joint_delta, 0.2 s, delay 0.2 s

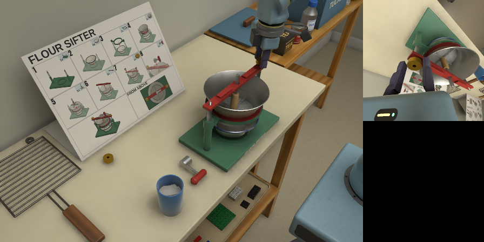R joints 12 10 11 120 -18 59 -65, 442 -13 1015, 0 1 -100, -76 65 0, 36. Torso joints 479. Camera 101 701 1509, 49 -55 -68, -75 -66 0

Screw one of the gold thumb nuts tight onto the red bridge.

R561500550503486503054500
